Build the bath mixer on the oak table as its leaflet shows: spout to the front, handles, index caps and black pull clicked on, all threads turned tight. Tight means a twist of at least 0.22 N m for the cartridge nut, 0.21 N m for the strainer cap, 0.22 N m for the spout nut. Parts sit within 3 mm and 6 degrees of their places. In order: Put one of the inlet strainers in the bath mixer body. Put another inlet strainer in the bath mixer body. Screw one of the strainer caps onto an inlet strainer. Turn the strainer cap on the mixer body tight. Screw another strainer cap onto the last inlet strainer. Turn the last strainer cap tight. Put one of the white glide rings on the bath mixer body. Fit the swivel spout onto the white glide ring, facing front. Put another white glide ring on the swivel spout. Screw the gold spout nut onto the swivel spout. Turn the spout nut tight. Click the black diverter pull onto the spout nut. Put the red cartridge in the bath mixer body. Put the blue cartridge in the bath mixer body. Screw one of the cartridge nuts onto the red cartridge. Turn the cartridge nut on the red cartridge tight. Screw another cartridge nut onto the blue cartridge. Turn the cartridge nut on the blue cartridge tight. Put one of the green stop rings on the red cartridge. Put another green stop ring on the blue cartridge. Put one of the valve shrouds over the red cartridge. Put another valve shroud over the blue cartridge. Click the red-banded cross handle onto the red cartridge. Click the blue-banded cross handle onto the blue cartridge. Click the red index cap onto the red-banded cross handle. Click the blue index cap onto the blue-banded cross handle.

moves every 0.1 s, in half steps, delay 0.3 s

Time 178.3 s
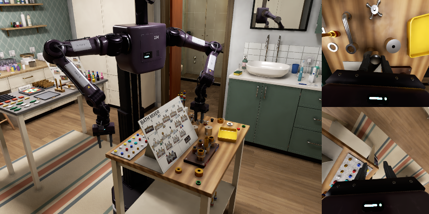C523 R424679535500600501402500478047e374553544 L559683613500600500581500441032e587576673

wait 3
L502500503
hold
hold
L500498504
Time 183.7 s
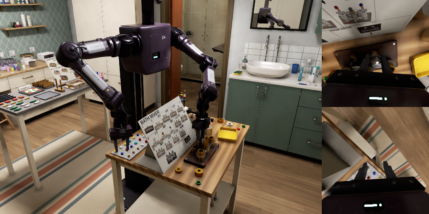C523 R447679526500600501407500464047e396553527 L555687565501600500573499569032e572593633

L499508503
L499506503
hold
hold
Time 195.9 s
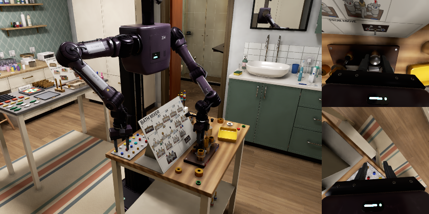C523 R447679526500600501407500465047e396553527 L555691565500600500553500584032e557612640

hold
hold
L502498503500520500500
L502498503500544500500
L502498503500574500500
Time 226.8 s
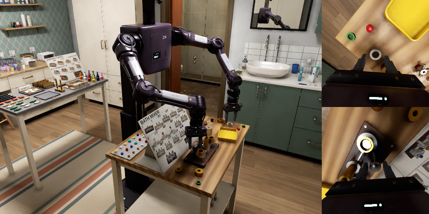C523 R545690548500600500406500465044e477596527 L620696643500600500403500478052e591570684

R497498499500386500500
R498498501500386500500
R497498502500386500500
R496498500502386499500
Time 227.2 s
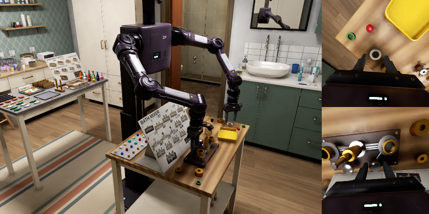C523 R545690548500600500467500405044e481590524 L620696643500600500403500478052e591570684

R497500499502386499500
R497500499500386500500
R498498501500390500483
R497498499500416500500
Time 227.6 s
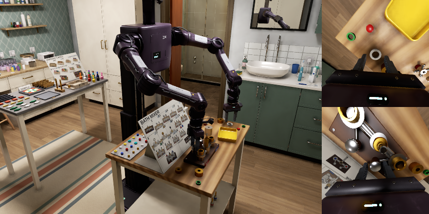C523 R545690548500600500552500415044e485584523 L620696643500600500403500478052e591570684

R497498499500444500500
R497498499500472500500
hold
hold
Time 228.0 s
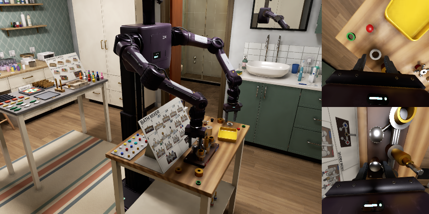C523 R545691548500600500596500471044e489579523 L620696643500600500403500478052e591570684

hold
hold
hold
R497498499499520498500
R497498499499544498500
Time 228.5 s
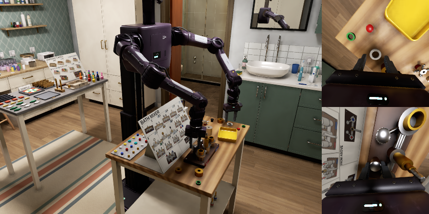C523 R545690548499600500598501478032e489579523 L620696643500600500403500478052e591570684

R498498501499574498500
R498498501499600498500
R498498501501612497500
R500498500501614497500
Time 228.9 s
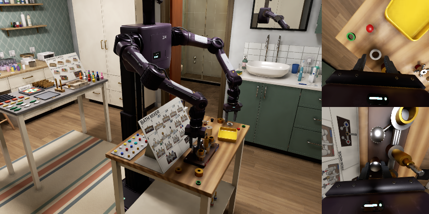C523 R545690548499600500585500447032e487581523 L620696642500600500403500478052e591570684

R499498498500614500500
R499498498500614500500
R499498498500614500500
R499498498500614500500
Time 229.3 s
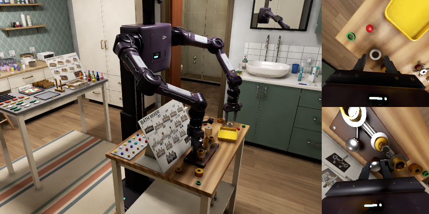C523 R545690548500600500515500401032e482588524 L620696643500600500403500478052e591570684

R499498498499616498500
R499498498499614498500
R498498497500614500500
R498498497500614500500
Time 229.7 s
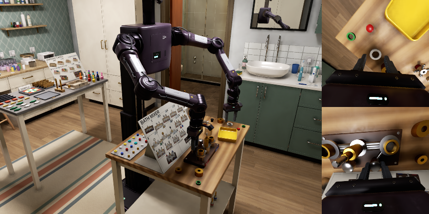C523 R545691548500600500433500426032e479594526 L620696643500600500403500477052e591570684

R498498497500614500500
R498498497500614500500
R498498497500614500500
R498498497498616501500
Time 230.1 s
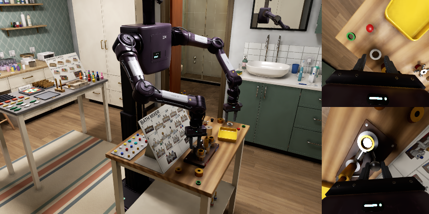C523 R545691548500600501400500504032e475600529 L620696643500600500403500477052e591570684

R496498498498616501500
R496498498500614500500
R496498498500614500500
R496498498500614500500e497518518
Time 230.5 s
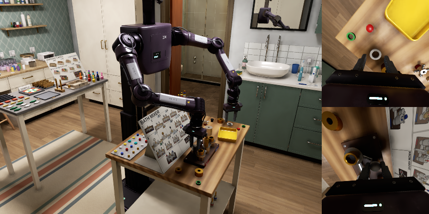C523 R545691548500600500440500580032e473606534 L620696643500600500403500478052e591570684

R496498498500614500500
R494498499500608500512
R494498499500584500500
R494498499500552500500
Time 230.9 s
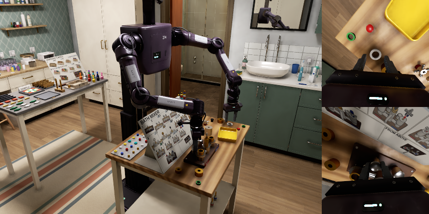C523 R545691548500600500524500597032e471611538 L620696643500600500403500478052e591571684

R494498499500508500500
R498498504502466499500
R501498502500428500500
R500500500500400500500
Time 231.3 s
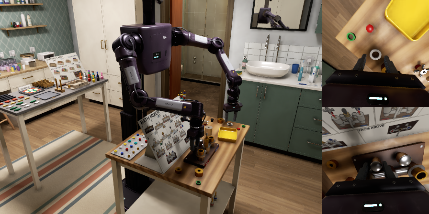C523 R545691547500600500562500579044e470613541 L620696642500600500403500478052e591570684

R497498499500388500500
R496498500500386500500
R496498500500386500500
R497498499502386499500
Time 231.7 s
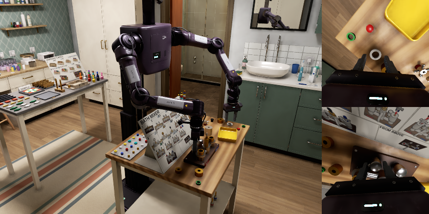C523 R545691548500600500494500600044e472609536 L620696643500600500403500478052e591571684

R498498501502384499500
R497498499499386498500
R497498499499386498500
R497498499500386500500
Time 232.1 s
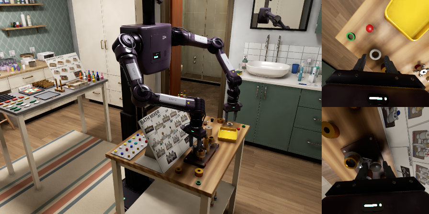C523 R545691548500600500426500568044e473605532 L620696643500600500403500478052e591571684

R498498501500386500500
R496498500500386500500
R497498499500386500500
R497498499500386500500
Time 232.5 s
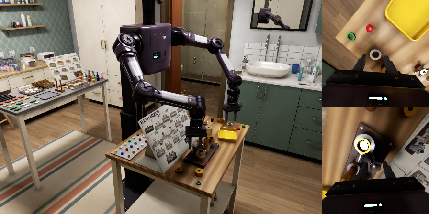C523 R545691548500600500403500475044e477598528 L620696643500600500403500478052e591571684

R497498499502386499500
R497498499502386499500
R497498499499386498500
R497498502499386498500
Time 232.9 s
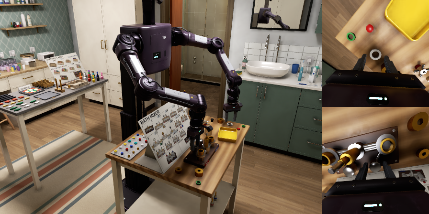C523 R545691548500600500458500409044e480592525 L620696643500600500403500478052e591571684

R497498502500386500500
R497498499500386500500e527464497
R497498499500386500500
R497498499500392500478
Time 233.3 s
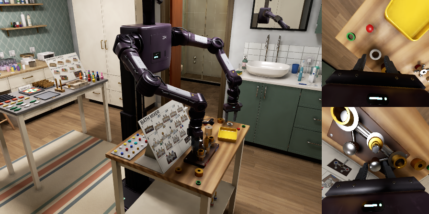C523 R545691548500600500543500410044e484586523 L620696643500600500403500478052e591571684

R497500499500416500500
R498498501502448499500
R496498500500492500500
R497498499500534500500
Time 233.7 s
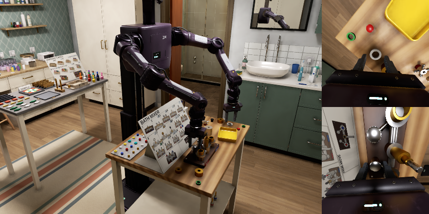C523 R545691548500600500592500460044e488580523 L620696643500600500403500477052e591570684

R497500499500572500500
R497500499500602500500
R497500499500614500500
R497500499500614500500
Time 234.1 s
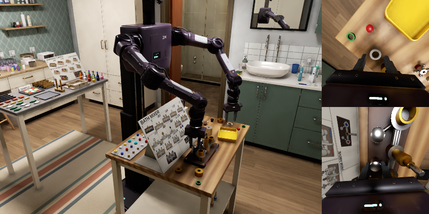C523 R545691548500600500585500448032e487581523 L620696643500600500403500478052e591570684

R499500498500614500500
R499500498500614500500
R499500498500614500500
R499500498500614500500
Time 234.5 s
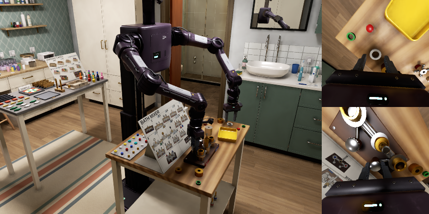C523 R545691548500600500514500401032e483588524 L620696643500600500403500477052e591570684

R499500498500616500500
R499500498500616500500
R498500497500614500500
R498500497500614500500
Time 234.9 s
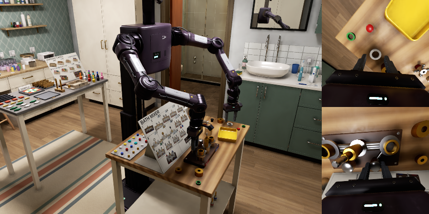C523 R545691548500600500433500426032e479594526 L620696643500600500403500478052e591570684

R498500497500614500500
R498500497500614500500
R498500497500614500500
R498500497500616500500
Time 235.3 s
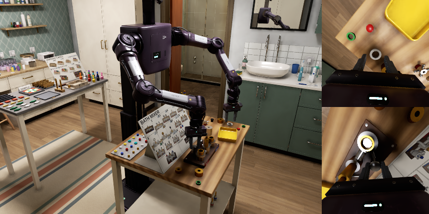C523 R545691548500600501400500505032e476600529 L620696643500600500403500477052e591570684

R496500498500616500500
R496500498500614500500
R496500498500614500500
R497500499500618500500
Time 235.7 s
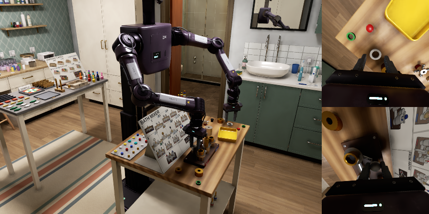C523 R545691548500600500440500580032e473606533 L620696643500600500403500478052e591570684

R499500498500620500500
R499500498500614500500
R499500498500588500500
R498500497500560500500e504506510
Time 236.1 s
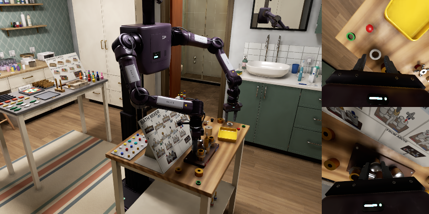C523 R545691548500600500522500598033e470611539 L620696643500600500403500477052e591570684

R496500498500532500500
hold
hold
hold
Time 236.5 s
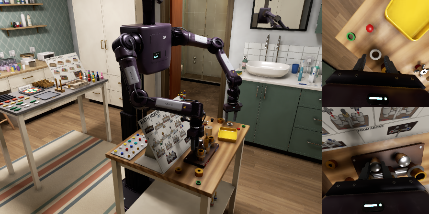C523 R545691548500600500564500577032e470613541 L620696643500600500403500478052e591571684

R497498499e511484484
Re516470466
Re519464462
Re520462464
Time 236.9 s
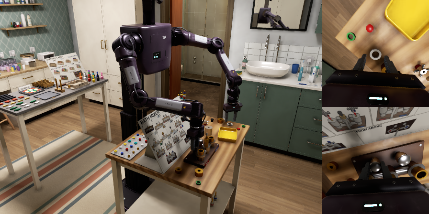C523 R545691548500600500564500576032e470612540 L620696643500600500403500478052e591570684

Re522460467
Re524460471
Re525458472
Re526458477
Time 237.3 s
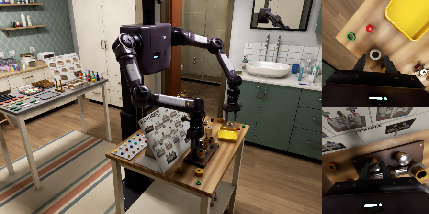C523 R545691548500600500565500576032e474604532 L620696643500600500403500478052e591571684

Re528458480
Re529456482
Re531456485
Re531454490
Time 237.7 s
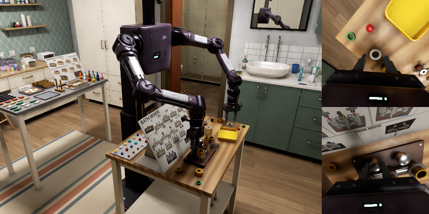C523 R545691548500600500565500576032e478595526 L620696643500600500403500478052e591571684

Re533454493
Re533454496
Re535456499
Re533460503
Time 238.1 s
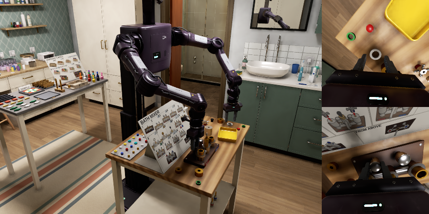C523 R545691548500600500565500576032e483588524 L620696643500600500403500477052e591571684

hold
hold
hold
R496498498500500500513 L496512500
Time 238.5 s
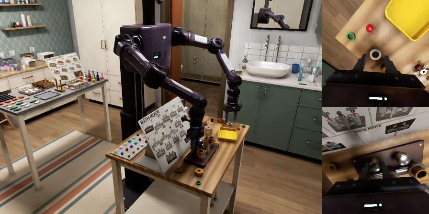C523 R545691548500600500565500576032e489578523 L620696643500600500403500478052e591571684

L497526502
L497530502
L498524501
L497512499
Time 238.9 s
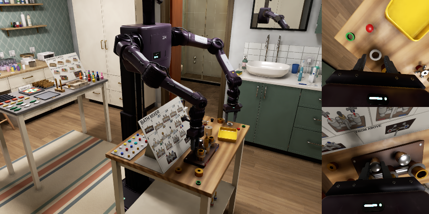C523 R545691548500600500565500576032e489578523 L620699643500600500403500478052e590573682

hold
hold
L498498501500500500482
R498500501
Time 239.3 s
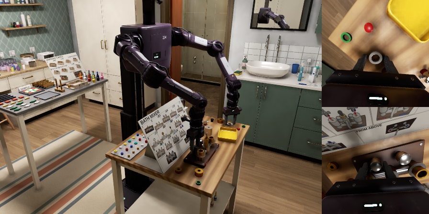C523 R545691547500600500565500576045e489577523 L620703643500600500403500478052e590575681

hold
hold
hold
hold
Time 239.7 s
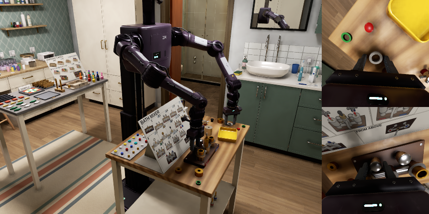C523 R545691548500600500565500576045e489578523 L620703643500600500403500478052e590575680

hold
hold
R497484499 L495484496
R496468498 L490470488
R489462490500498500500e494474487 L476460470
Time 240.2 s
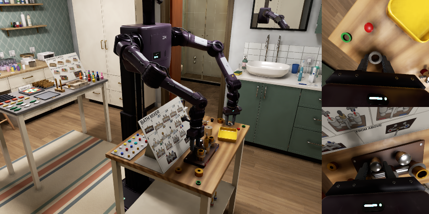C523 R545691548500600500565500576045e489578523 L620703643500600500403500478038e590575680

R477466479500494500500e486470481 L463456448
R460472455500488500500 L452456427
R446480432500484500500 L442456411
R433488417500482500500 L439458406
